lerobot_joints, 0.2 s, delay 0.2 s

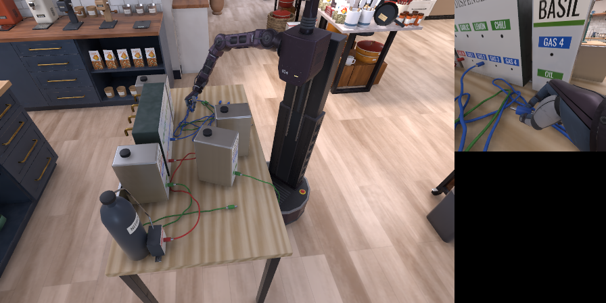R joints 28 78 -94 65 60 36 83, 363 -503 916, 38 54 -75, 84 -55 4, 4, tips 14 28 105, 13 50 106, 5 38 53, -9 35 47, -18 35 43. Torso joints 835. Base. Camera 1130 534 1830, -51 -48 -71, -69 73 0
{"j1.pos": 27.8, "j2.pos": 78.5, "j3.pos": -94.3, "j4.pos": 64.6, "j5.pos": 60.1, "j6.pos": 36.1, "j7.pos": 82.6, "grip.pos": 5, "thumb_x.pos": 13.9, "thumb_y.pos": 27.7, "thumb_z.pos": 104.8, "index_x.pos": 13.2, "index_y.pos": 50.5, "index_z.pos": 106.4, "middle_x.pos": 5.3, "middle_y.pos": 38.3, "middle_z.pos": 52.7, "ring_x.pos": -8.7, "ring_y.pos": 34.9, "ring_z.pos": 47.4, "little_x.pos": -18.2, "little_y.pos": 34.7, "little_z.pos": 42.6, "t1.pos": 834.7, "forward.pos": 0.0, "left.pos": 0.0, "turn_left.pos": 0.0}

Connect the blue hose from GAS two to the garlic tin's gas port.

{"j1.pos": 27.9, "j2.pos": 80.7, "j3.pos": -93.9, "j4.pos": 68.3, "j5.pos": 61.5, "j6.pos": 34.9, "j7.pos": 83.8, "grip.pos": 0, "thumb_x.pos": 14.6, "thumb_y.pos": 44.4, "thumb_z.pos": 99.0, "index_x.pos": 16.1, "index_y.pos": 32.2, "index_z.pos": 99.7, "middle_x.pos": 5.3, "middle_y.pos": 37.7, "middle_z.pos": 52.9, "ring_x.pos": -8.7, "ring_y.pos": 35.9, "ring_z.pos": 46.4, "little_x.pos": -17.7, "little_y.pos": 34.3, "little_z.pos": 42.9, "t1.pos": 834.7, "forward.pos": 0.1, "left.pos": 0.2, "turn_left.pos": 0.0}
